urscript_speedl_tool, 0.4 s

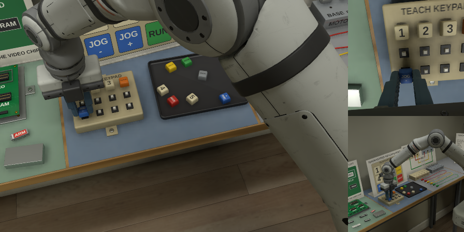R -199 630 464, 0 100 -1, 97 0 25, 19. Camera 685, -1 82 57, 100 2 0

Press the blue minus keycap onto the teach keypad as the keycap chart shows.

speedl(in_tool([0.000, 0.000, 0.028, 0.00, 0.03, 0.02]), a=5)
rq_move(255)
